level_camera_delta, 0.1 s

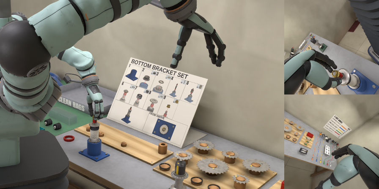R 124 270 942, 0 100 0, 91 0 41, 81, tips 13 -10 103, 18 89 104, 3 90 105. L -143 694 1632, -1 100 1, -62 -2 79, 21, tips 13 -22 104, 20 -56 105, 5 -56 105. Base. Camera 858, 2 35 94, 100 -5 0

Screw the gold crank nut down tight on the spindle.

R500500500 L499500500500461499500t500500500i500500500m500500500 B500500500
